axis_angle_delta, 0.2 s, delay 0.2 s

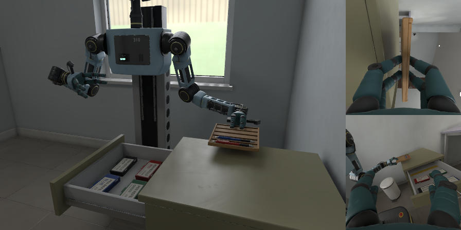R 335 -76 200, 8 98 -16, 94 -12 -32, 112, tips 19 -66 131, 19 66 131, -19 66 131, -19 -66 131. L 285 544 47, 100 0 -2, 2 0 100, 1, tips 19 9 130, 19 -8 130, -19 -8 130, -19 9 131. Camera 1200 589 377, -90 -31 -29, -32 95 0

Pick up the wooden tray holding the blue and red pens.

right position: 0.0 0.0 0.0
left position: 0.1 -0.1 0.4; rotation: 0.05 -1.00 0.01 1.3; gripper: 0.0; thumb: 0.0 -2.7 -1.7; index: 0.0 3.9 -3.2; middle: 0.0 3.8 -3.1; ring: 0.0 -4.0 -3.2
